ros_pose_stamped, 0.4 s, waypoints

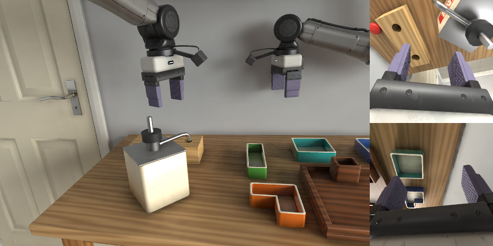R 321 -125 183, 0 0 -100, 83 -56 0, 94. L 406 237 218, 0 0 -100, -22 98 0, 65. Base. Camera -122 543 361, 78 -53 -33, -58 -81 -8
right_pose: {position: {x: 0.3208, y: -0.1249, z: 0.1829}, orientation: {x: 0.884, y: 0.468, z: 0.000, w: 0.001}}
right_gripper: {position: 0.0940}
left_pose: {position: {x: 0.4062, y: 0.2371, z: 0.2183}, orientation: {x: -0.111, y: 0.994, z: 0.001, w: 0.000}}
left_gripper: {position: 0.0648}
base: {forward: 0.0000, left: 0.0000, turn_left: 0.000}

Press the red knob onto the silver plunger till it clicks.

right_pose: {position: {x: 0.3212, y: -0.1250, z: 0.1831}, orientation: {x: 0.885, y: 0.466, z: 0.001, w: 0.001}}
left_pose: {position: {x: 0.4539, y: 0.1662, z: 0.1783}, orientation: {x: -0.448, y: 0.894, z: -0.001, w: 0.000}}
base: {forward: 0.0000, left: -0.0002, turn_left: 0.000}
